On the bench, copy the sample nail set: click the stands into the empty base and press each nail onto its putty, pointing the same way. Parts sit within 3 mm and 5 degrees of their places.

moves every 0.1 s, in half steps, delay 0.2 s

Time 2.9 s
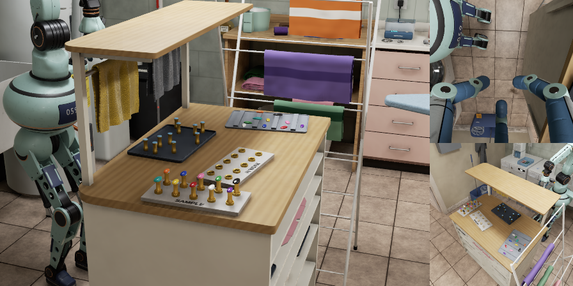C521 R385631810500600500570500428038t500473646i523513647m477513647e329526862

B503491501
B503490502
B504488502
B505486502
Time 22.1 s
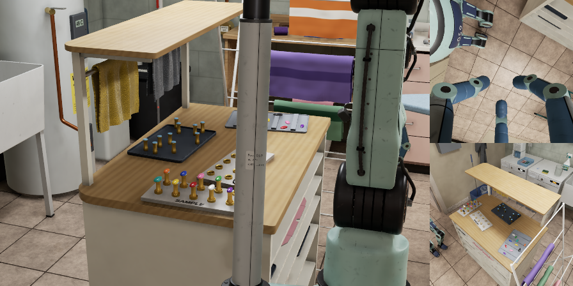C521 R590631555500600500537500593038t500473646i523514647m477513647e565526483

B519469538
B520468539
B520467541
B521466541
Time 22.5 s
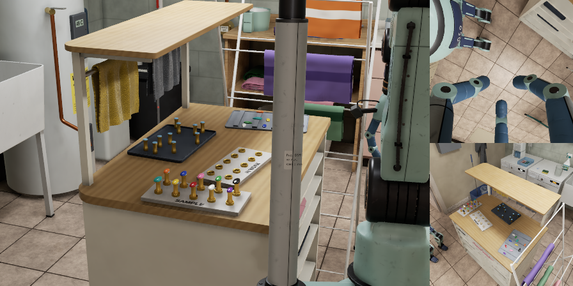C521 R596631562500600500528500596038t500473646i523514647m477513647e581526489

B521465543
B522464544
B523463545
B523463545
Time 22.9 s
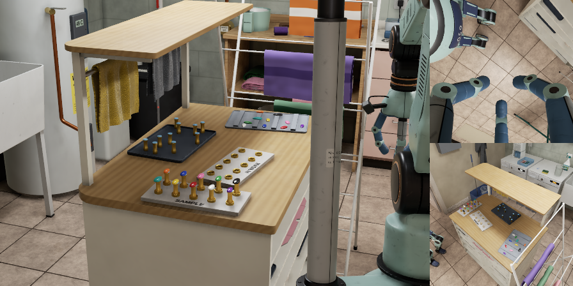C521 R604631574500600500514500599038t500473646i523514647m477513647e597526498

B523463546
B523463546
B524461548
B524461547
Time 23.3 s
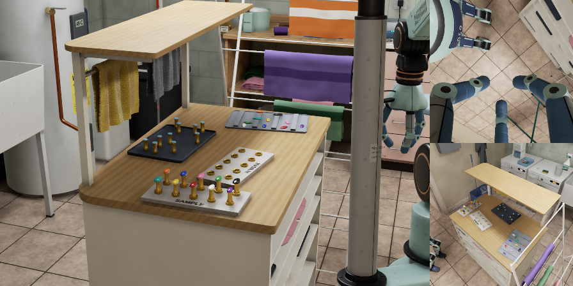C521 R610631586500600500500500600038t500473646i523514647m477513647e614526510

B525460549
B525460549
B524461548
B524462547
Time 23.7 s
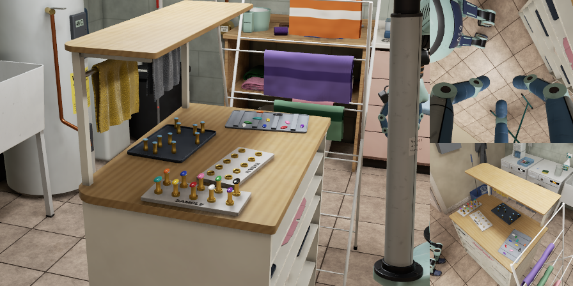C521 R614631598500600500487500599038t500473646i523514647m477513647e629526526

B525461549
B524461548
B523461547
B523462546
